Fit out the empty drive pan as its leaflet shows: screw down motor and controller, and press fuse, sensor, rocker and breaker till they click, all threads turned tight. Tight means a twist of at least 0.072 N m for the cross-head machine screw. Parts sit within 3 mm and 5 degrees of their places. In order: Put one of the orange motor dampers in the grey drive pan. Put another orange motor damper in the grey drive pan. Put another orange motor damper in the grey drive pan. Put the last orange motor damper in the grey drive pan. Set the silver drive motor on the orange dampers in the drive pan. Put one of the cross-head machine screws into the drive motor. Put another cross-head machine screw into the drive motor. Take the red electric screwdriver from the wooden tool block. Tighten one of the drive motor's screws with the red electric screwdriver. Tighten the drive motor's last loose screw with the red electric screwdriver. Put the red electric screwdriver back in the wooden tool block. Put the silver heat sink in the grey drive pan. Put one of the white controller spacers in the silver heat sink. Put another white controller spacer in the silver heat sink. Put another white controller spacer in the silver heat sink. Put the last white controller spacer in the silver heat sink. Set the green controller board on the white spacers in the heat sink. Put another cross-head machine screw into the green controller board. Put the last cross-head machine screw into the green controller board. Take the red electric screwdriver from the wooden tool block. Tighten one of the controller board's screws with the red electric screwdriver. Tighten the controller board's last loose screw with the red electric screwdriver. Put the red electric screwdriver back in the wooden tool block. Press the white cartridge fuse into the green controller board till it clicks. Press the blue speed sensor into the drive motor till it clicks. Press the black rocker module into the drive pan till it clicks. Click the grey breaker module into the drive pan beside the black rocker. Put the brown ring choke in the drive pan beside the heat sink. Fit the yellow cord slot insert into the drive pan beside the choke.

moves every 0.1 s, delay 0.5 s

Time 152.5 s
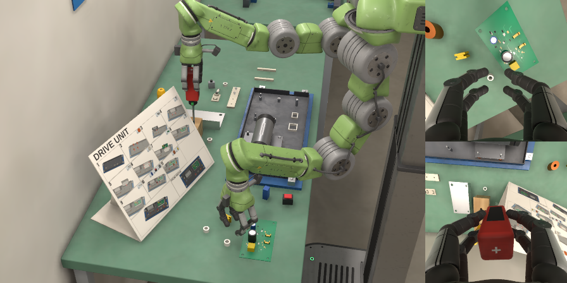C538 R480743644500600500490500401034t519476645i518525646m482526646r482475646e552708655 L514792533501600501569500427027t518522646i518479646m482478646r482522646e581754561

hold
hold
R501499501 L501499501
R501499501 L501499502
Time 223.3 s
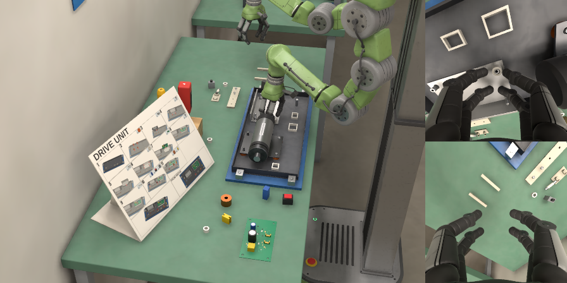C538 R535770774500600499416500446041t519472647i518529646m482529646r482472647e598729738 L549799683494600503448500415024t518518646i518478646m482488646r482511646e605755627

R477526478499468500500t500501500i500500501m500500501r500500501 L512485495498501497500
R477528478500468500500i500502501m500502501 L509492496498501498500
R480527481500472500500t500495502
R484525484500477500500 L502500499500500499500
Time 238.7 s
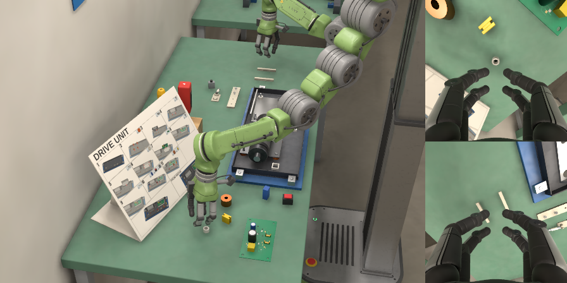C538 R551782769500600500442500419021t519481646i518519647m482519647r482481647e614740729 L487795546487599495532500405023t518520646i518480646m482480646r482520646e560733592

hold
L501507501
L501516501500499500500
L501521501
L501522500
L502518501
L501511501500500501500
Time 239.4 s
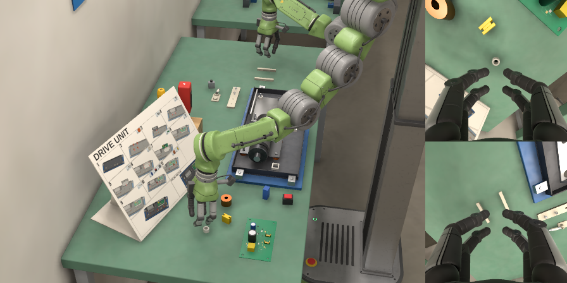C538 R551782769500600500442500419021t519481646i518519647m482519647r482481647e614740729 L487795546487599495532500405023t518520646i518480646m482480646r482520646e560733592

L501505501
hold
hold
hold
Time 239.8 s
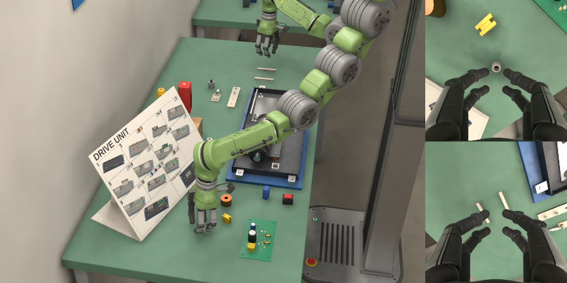C538 R551782769500600500442500419021t519481646i518519647m482519647r482481647e614740729 L487805546487599495533500405023t518520646i518480646m482480646r482520646e559734592

hold
hold
hold
Lt500496500i500504500m500505500r500495500
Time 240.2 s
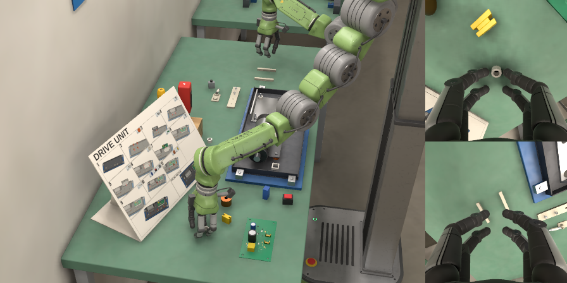C538 R551782769500600500442500419021t519481646i518519647m482519647r482481647e614740729 L487807546487599495533500405023t518520646i518480646m482480646r482520646e559734592

L502499500500501500500
Lt500496500i500505500m500505500r500495500
Lt500496500i500505500m500505500r500495500
L501500501t500496500i500505500m500505500r500495500
Lt500501500i500500499m500505500r500495500
L501499501m500505500r500495500
L501494500m500505500r500495500
L501485500m500505500r500495500
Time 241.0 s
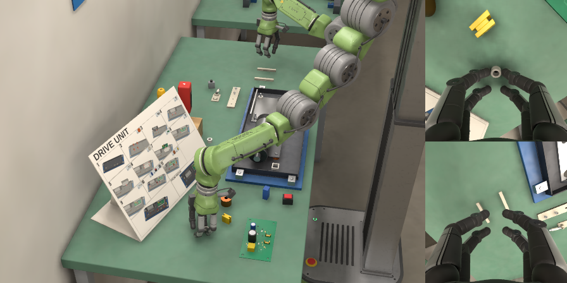C538 R551782769500600500442500419021t519481646i518519647m482519647r482481647e614740729 L487807546487599496532500405016t518515646i518483647m482485647r482514647e559734592

L502475502t500499500m500501499r500499499
L504468507t500495498i500506498m500506497r500494497
L510468522t500491497i500511497m500510495r500490495
L515471537500499501500t500491496i500513495m500512494r500488494
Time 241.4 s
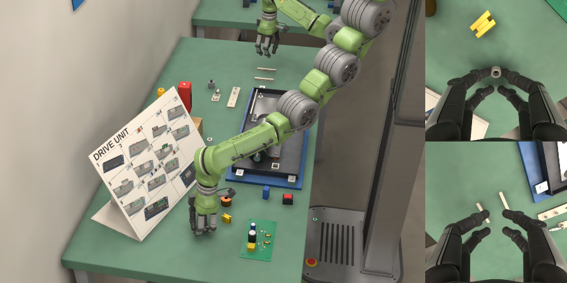C538 R551782769500600500442500419021t519481646i518519647m482519647r482481647e614740729 L487806546487599496532500405017t518516647i518483646m482491647r482509647e559734592

L518476545t500492497i500512496
L518480549
L517485551
L516489552501501500500
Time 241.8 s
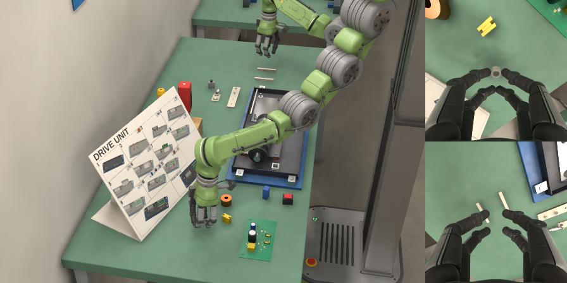C538 R551782769500600500442500419021t519481646i518519647m482519647r482481647e614740729 L488796548486599495532500405014t518515646i518484646m482494646r482506646e563736595

L515492552
L514494553
L513496553500501499500
L513498554
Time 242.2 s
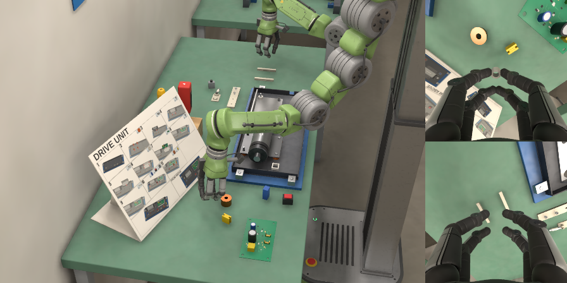C538 R551782769500600500442500419021t519481646i518519647m482519647r482481647e614740729 L495786568485599494533500406012t518514646i518485646m482494645r482506645e573743607

L512500554501502499500
L511500554
L512501554501502500500
L512502553501503500500
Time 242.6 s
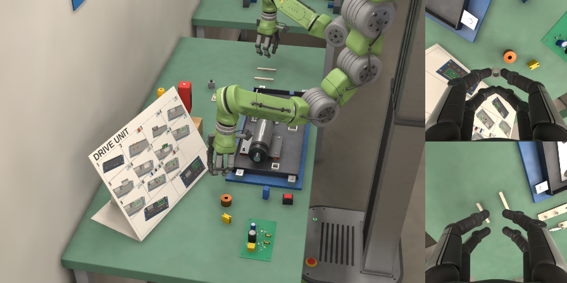C538 R551782769500600500442500419021t519481646i518519647m482519647r482481647e614740729 L501783590484599495532500405012t518514646i518485646m482494645r482506645e582747617

L512502553501503499500
L513501554501504499500
L513500553501504499500
L514501553501504499500
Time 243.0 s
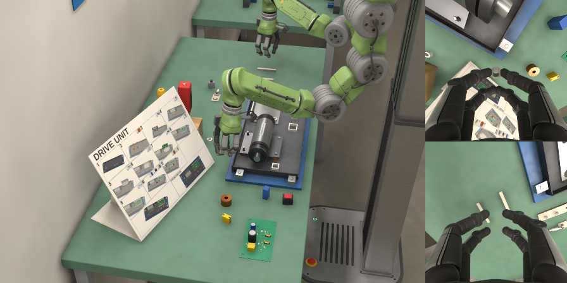C538 R551782769500600500442500419021t519481646i518519647m482519647r482481647e614740729 L506783614484599495530500405012t518514646i518485646m482494645r482506645e588749624

L516500552501505500500
L518499551501506500500
L520498550501507499500
L522498550501508499500
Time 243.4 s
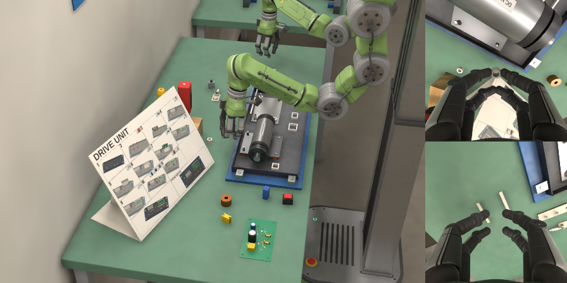C538 R551782769500600500442500419021t519481646i518519647m482519647r482481647e614740729 L512784640485599496524499403012t518514646i518485646m482494645r482506645e592750628

L525499548500509500500
L527499547501509500500
L529500545501510500500
L531502544501512499500
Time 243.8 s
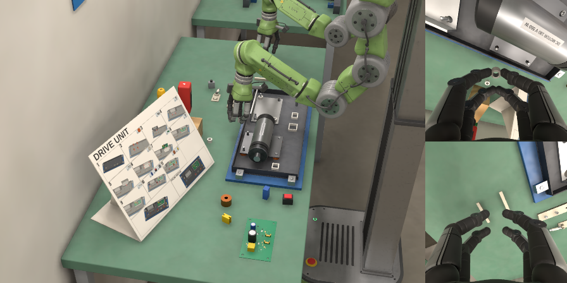C538 R551782769500600500442500419021t519481646i518519647m482519647r482481647e614740729 L519784663485599497516499401012t518514646i518485646m482494645r482506645e593750632

L532505543501513499500
L533507541501513499500
L534511540501514500500
L533515538501515500500
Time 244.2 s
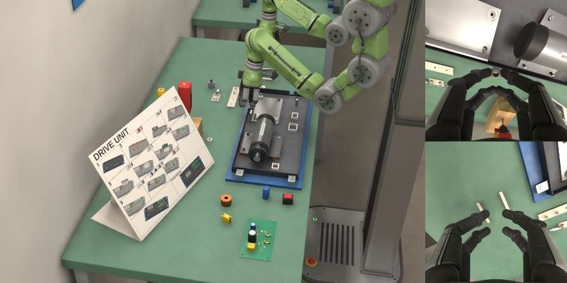C538 R551782769500600500442500419021t519481646i518519647m482519647r482481647e614740729 L529783681485599498505499400012t518514646i518485646m482494645r482506645e594750637

L529518534501514499500
L524518528501512499500
R500499499 L516515520501508499500
L509510512502505499500
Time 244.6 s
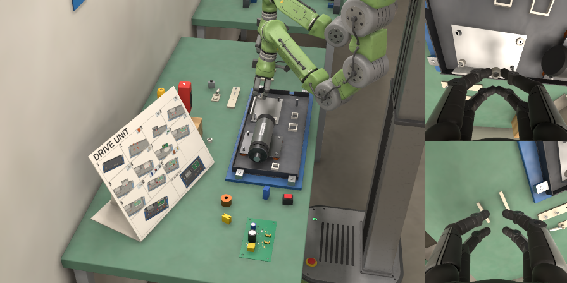C538 R551782769500600500442500419021t519481646i518519647m482519647r482481647e614740729 L543786700485599501486499401012t518514646i518485646m482494645r482506645e596750642

L504504505502503500500
L501500500501501500500
hold
hold
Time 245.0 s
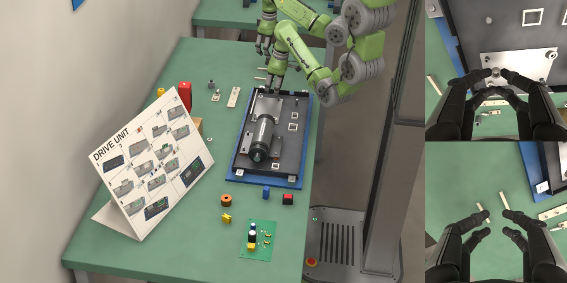C538 R551782769500600500442500419021t519481646i518519647m482519647r482481647e614740730 L554794714486599503467498406012t518514646i518485646m482494645r482506645e597751646

hold
hold
hold
hold
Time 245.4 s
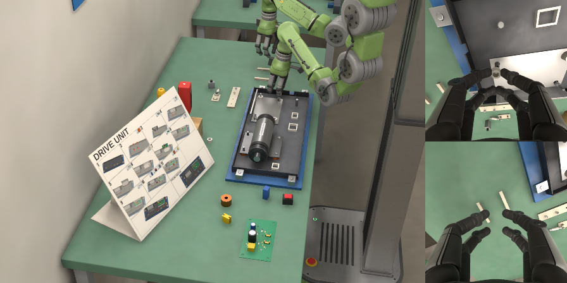C538 R551782769500600500442500419021t519481646i518519647m482519647r482481647e614740730 L555796717487599505464500407012t518514646i518485646m482494645r482506645e597752646

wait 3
L501500498
L501500497
hold
hold
Lt500493498i500512495
hold
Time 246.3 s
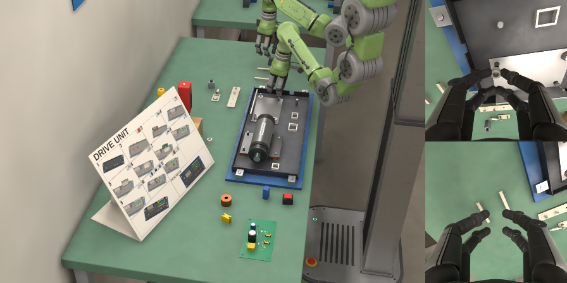C538 R551782769500600500442500419021t519481646i518519647m482519647r482481647e614740730 L555796717487599505464500407012t518514646i518485646m482494645r482506645e597752646

hold
hold
hold
L501500499
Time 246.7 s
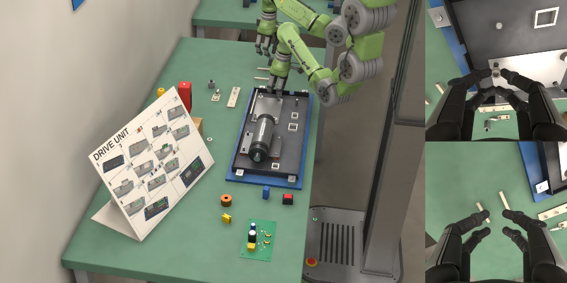C538 R551782769500600500442500419021t519481646i518519647m482519647r482481647e614740730 L555796716487599505464500407012t518514646i518486646m482494645r482506645e597752646

L501503499
L502505499
L502505498
L501504498
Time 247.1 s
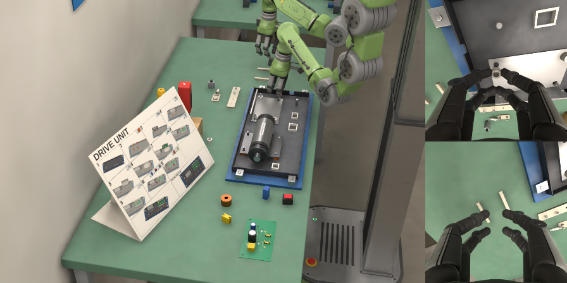C538 R551782769500600500442500419021t519481646i518519647m482519647r482481647e614740730 L555796716487599505464500407012t518514646i518486645m482494645r482506645e597752646

L501505499
L501505499
L501505499
L501505499
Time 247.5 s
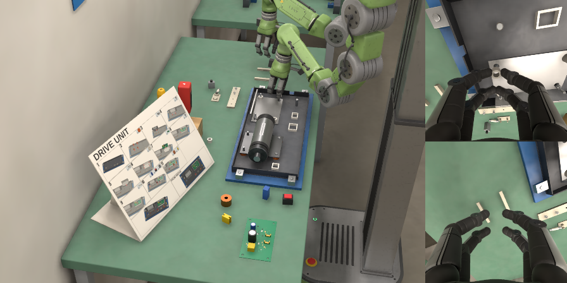C538 R551782769500600500442500419021t519481646i518519647m482519647r482481647e614740730 L556798716487599505464500407012t518514646i518486645m482494645r482506645e597752645

L501505499
L500504499
hold
hold
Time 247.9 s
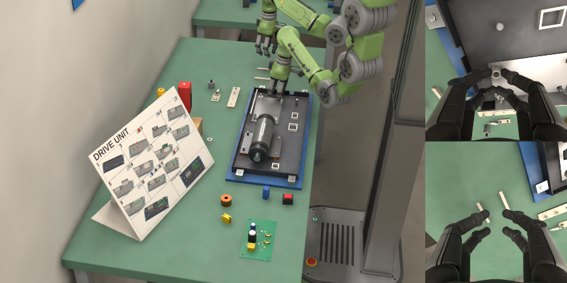C538 R551782769500600500442500419021t519481646i518519647m482519647r482481647e614740730 L556800716487599505464500407012t518514646i518486645m482494645r482506645e598753645

Lt500494498i500509497m500509496r500491496
Lt500498499i500503499m500503499r500497499
Lt500501500i500499500m500499500r500501500
Lt500502500i500499500m500499500r500501500
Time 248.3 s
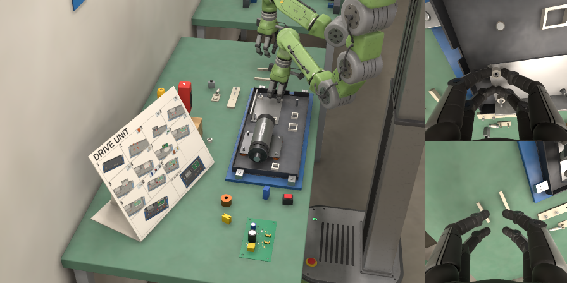C538 R551782769500600500442500419021t519481646i518519647m482519647r482481647e614740730 L556802716487599505464500407012t518514646i518486645m482494645r482506645e598753645

Lt500502500i500499500m500498500r500502500
Lt500503500i500498499
Lt500504501i500497500m500497500r500503500
Lt500505501
Li500499500
